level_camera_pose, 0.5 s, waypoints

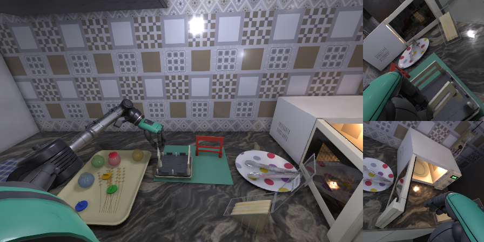R 395 121 125, 0 100 1, 56 0 83, 96, tips 15 -12 123, 21 106 124, 4 106 125, -13 107 122, -28 104 102. L -119 395 569, 16 99 -2, -97 16 17, 0, tips 17 -40 124, 19 -55 127, 4 -51 124, -12 -47 120, -27 -49 110. Base. Head 34 23. Camera 517, -1 43 90, 100 3 0
R599530281500600501556500583096t500500500i500500500m500500500r500500500l500500500 L470599392516599498403516517000t500500500i500500500m500500500r500500500l500500500 B500500500 E500500

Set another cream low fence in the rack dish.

L469599390516599495404517525000t501474487i501522490m500504498r500502499
